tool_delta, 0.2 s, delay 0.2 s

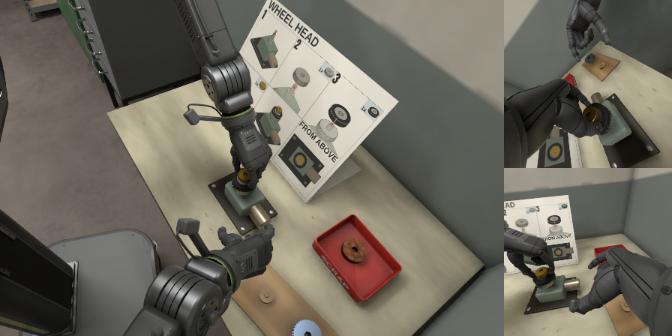R 35 515 224, -9 71 70, 99 0 13, 45, tips 12 -1 105, 13 79 105, 5 36 62, -9 34 55, -18 33 50. L 35 548 356, 0 100 0, -59 0 81, 21, tips 14 -16 105, 13 -62 105, 5 -37 60, -8 -34 51, -19 -34 46. Base. Camera 1458, 7 82 57, 100 -9 0

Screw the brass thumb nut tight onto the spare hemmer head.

R499500500i500500500m500500500r500500499l500500500 L501501500499500451501t499500500i500500500m500500502r500501504l500500501 B500500500
